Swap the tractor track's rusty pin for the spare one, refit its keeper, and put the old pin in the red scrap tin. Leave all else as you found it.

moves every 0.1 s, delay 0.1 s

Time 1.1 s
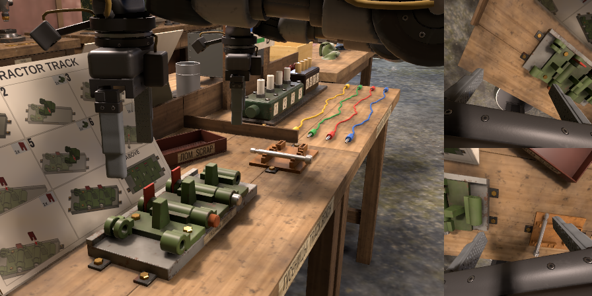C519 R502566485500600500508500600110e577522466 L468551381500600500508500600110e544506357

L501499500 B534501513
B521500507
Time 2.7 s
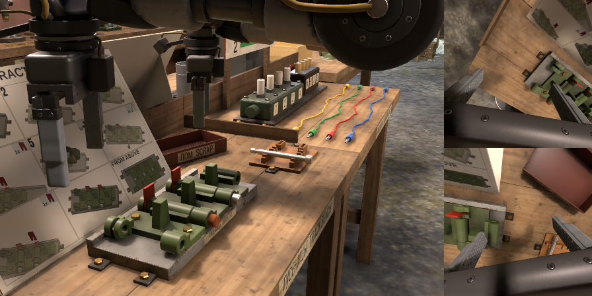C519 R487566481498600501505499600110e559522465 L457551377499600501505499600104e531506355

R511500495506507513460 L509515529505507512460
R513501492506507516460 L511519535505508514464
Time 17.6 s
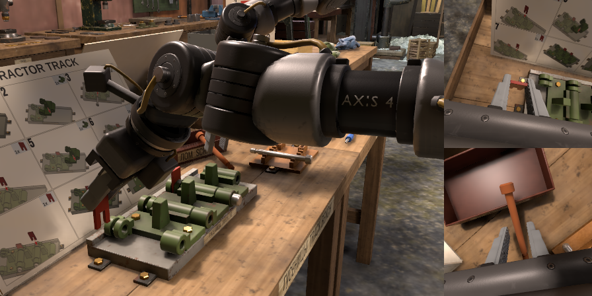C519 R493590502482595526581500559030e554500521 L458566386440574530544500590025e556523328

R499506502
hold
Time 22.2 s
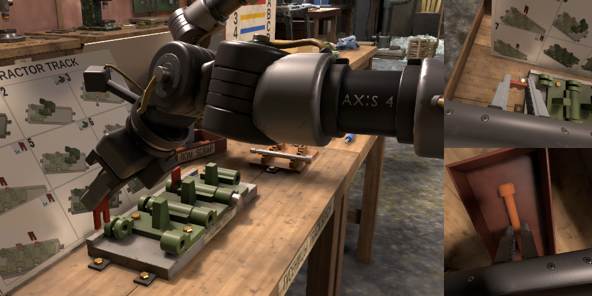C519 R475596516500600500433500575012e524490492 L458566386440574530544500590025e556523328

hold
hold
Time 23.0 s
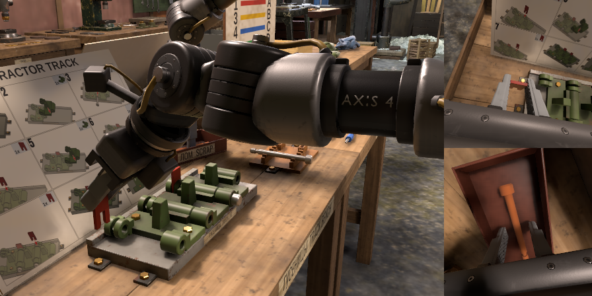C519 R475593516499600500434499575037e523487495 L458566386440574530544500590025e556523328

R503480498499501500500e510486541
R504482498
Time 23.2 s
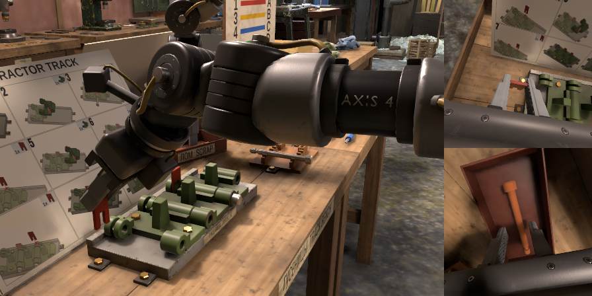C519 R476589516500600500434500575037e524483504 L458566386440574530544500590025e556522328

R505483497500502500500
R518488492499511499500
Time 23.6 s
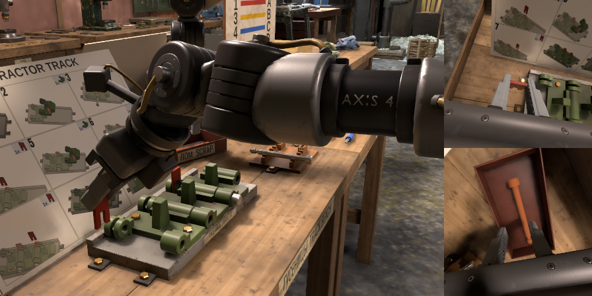C519 R479583514500600500439500579037e530479517 L458566386440574530544500590025e556523328

R551499481497530500500
R553500480497531500500
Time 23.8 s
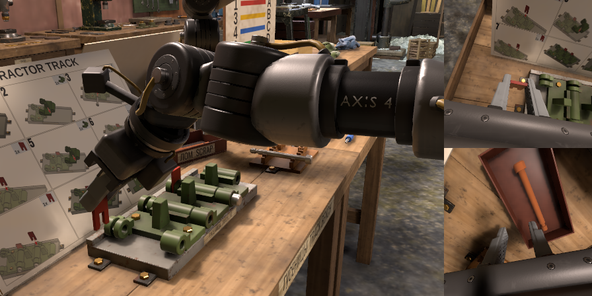C519 R488582511500600499455501589037e538480526 L458566386440574530544500590025e556523328

R554501478497532499500
R553501478497531499500
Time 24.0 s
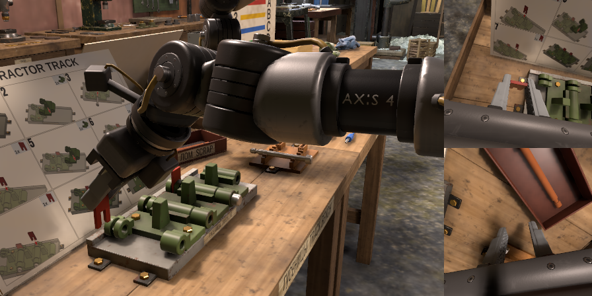C519 R499582507499600497476503597037e547482532 L458566386440574530544500590025e556523328

R553502478496531499500e537504519
R552503480496530500500
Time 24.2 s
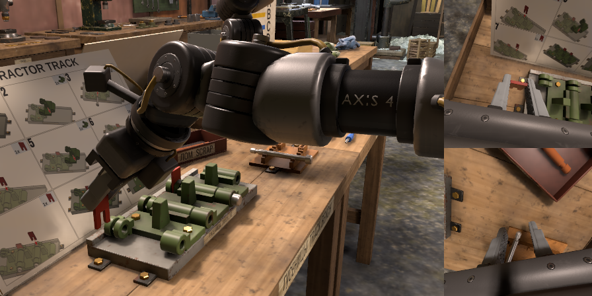C519 R509582503499600496497504600037e555484537 L458566386440574530544500590025e556523328

R551505481497530500500
R542506484498525499500
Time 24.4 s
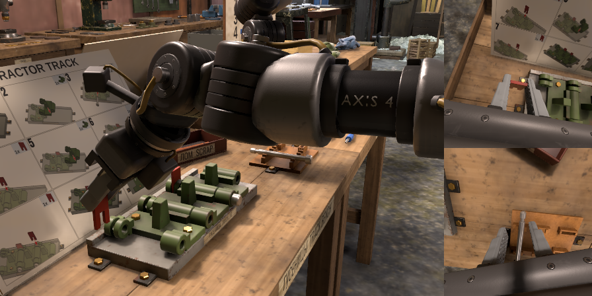C519 R520582499497600494518507598037e562484540 L458566386440574530544500590025e556523328

R529505488498517499500
R514503493499509500500
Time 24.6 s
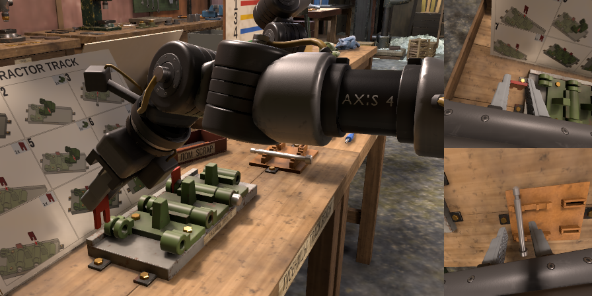C519 R529583495496600493536508593037e568486542 L458566386440574530544500590025e556523328

R506502497
hold
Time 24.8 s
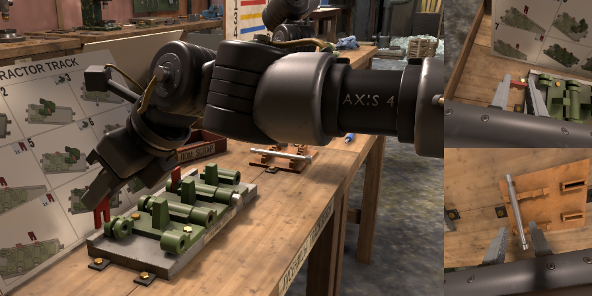C519 R533584494496600492543509590037e571486542 L458566386440574530544500590025e556523328

hold
R500505500499500500500
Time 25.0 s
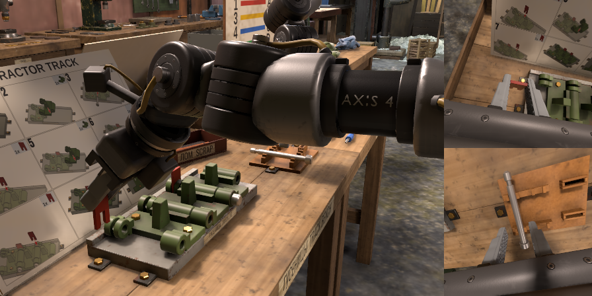C519 R533584494496600492544509590037e571487542 L458566386440574530544500590025e556523328

R499510499
R499515499
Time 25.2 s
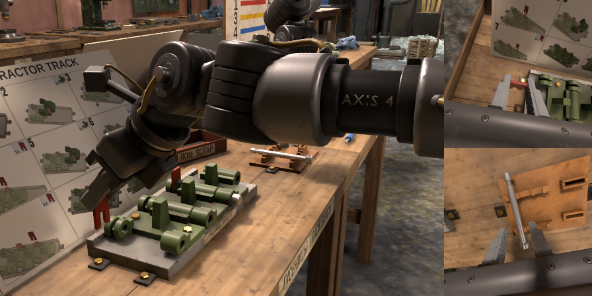C519 R533585494496600492544509589037e571487542 L458566386440574530544500590025e556523328

R499517499
R500517499
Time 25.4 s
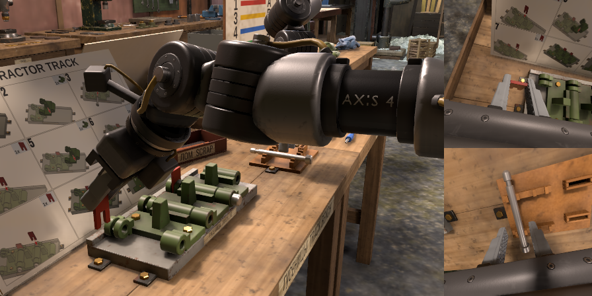C519 R533588493496600491544510589037e571488541 L458566386440574530544500590025e556523328

R499513499
R500507499
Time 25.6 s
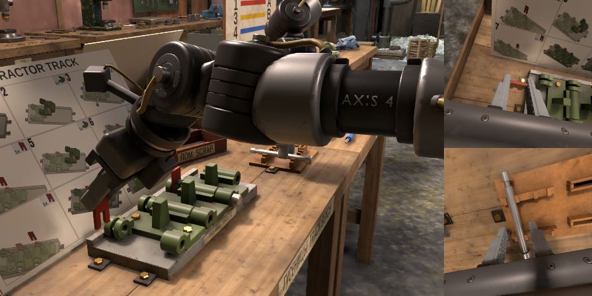C519 R532592493496600492544509589037e571490540 L458566386440574530544500590025e556523328

hold
hold
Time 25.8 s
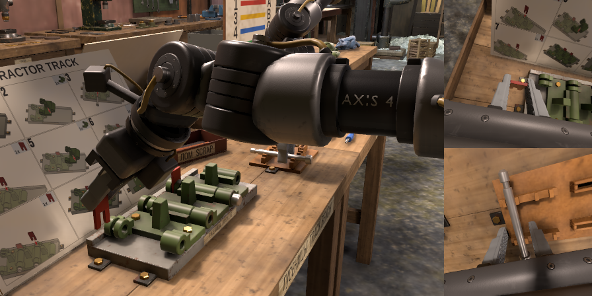C519 R532593493496600492544509589037e571491539 L458566386440574530544500590025e556523328

hold
R501500501500501500464
hold
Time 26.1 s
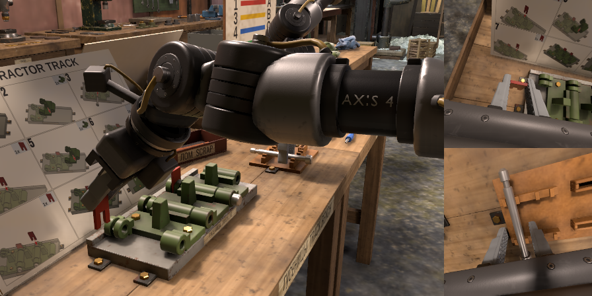C519 R532593493496600492544509589037e571491539 L458566386440574530544500590025e556523328

R501500501
hold
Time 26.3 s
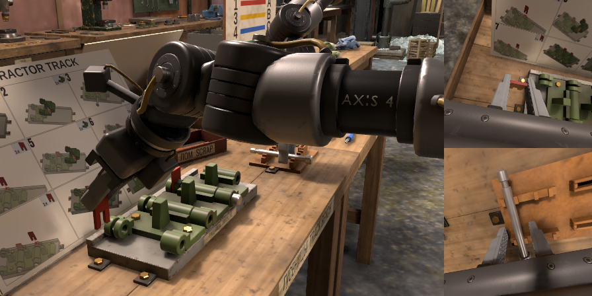C519 R533593493496600492544509589033e571491539 L458566386440574530544500590025e556523328

hold
R500498500
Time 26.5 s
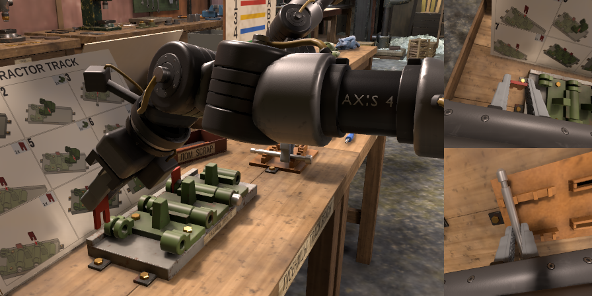C519 R533593493496600492544509589012e571491539 L458566386440574530544500590025e556523328

R500491500
R500483497
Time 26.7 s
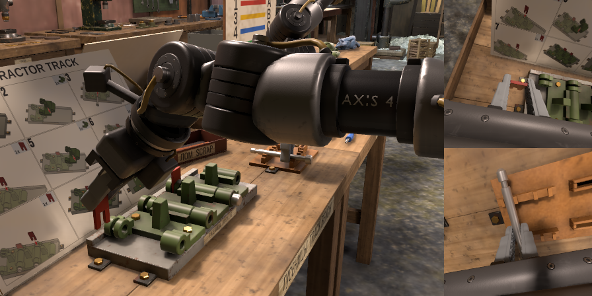C519 R533593493496600492544509589012e572491539 L458566386440574530544500590025e556523328

R504480481499500500500
R508482462497499501500e493504495
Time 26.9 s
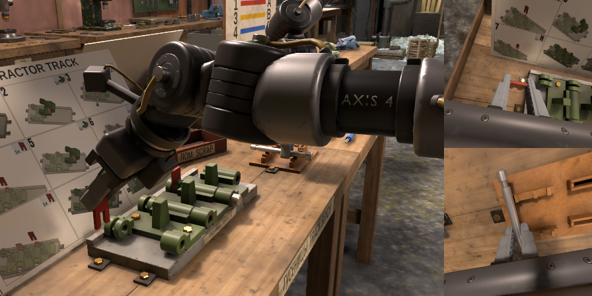C519 R533590493496600492545510589011e571490540 L458566386440574530544500590025e556523328

R510489448496499502500e491512487
R511494442496500502500
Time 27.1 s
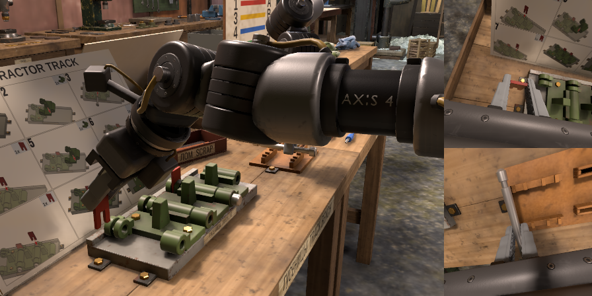C519 R534587486495599490544511589011e570490540 L458566386440574530544500590025e556523328

R511497441496500502500
R510498440496500502500
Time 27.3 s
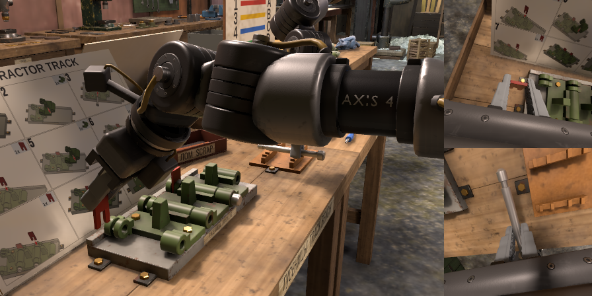C519 R536585475494599487544514589011e569494536 L458566386440574530544500590025e556523328

R504498441495500502500
R498498440495500502500
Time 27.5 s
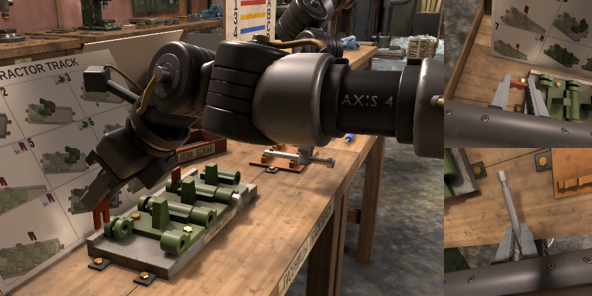C519 R539585463492599485544517588011e567499531 L458566386440574530544500590025e556523328

R489498441495500502500e481521462
R481499444496500503500e477518461
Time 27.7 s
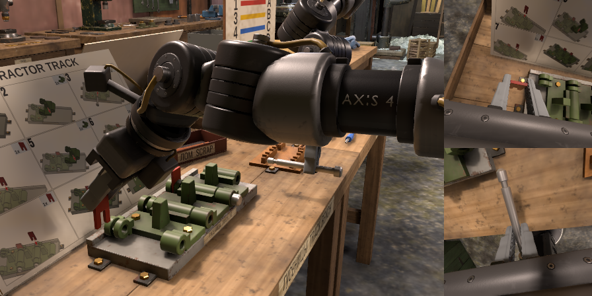C519 R539585451491598481543521588011e565504524 L458566386440574530544500590025e556523328

R475499445496500503500e476515459
R472499447496500502500e478512458
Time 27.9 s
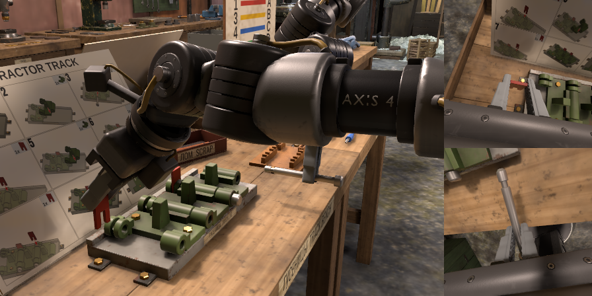C519 R535585440489597478543524587011e561508516 L458566386440574530544500590025e556523328

R471499448495500502500e479509458
R470501448495500502500e480508459
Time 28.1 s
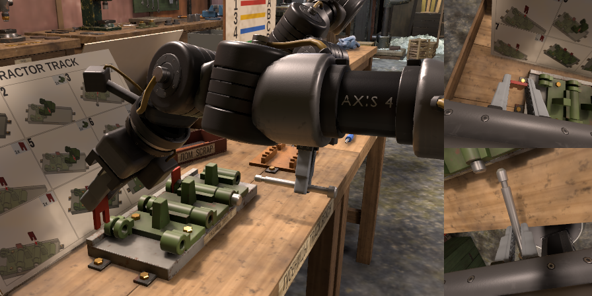C519 R530585429488596476543527586011e556511507 L458566386440574530544500590025e556523328

R471509452496500503500e483507460
R471514457496500503500
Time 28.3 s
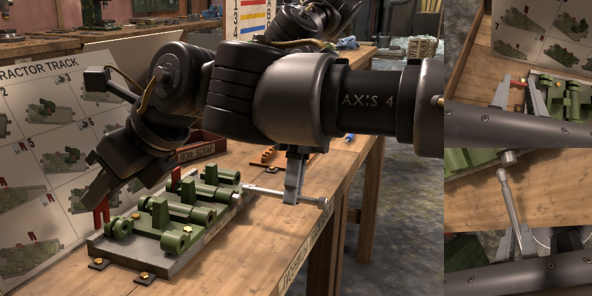C519 R524585418487595472542530585011e552512499 L458566386440574530544500590025e556523328

R477515468497500502500
R484512480497500502500
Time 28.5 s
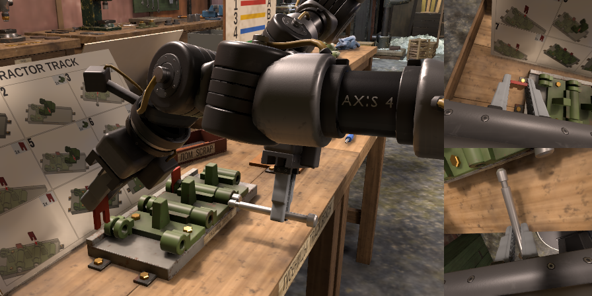C519 R518588409485594470542533585011e549513491 L458566386440574530544500590025e556523328

R492507491
hold
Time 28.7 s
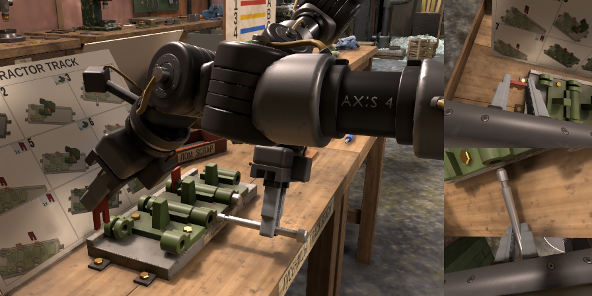C519 R514591404485594468541535584011e548514486 L458566386440574530544500590025e556523328

hold
hold
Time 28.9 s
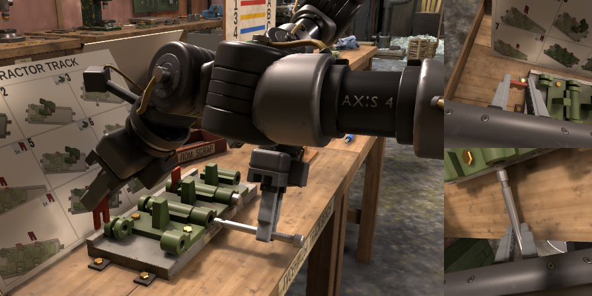C519 R514591403484593468541536584011e548514485 L458566386440574530544500590025e556523328

hold
R497499502
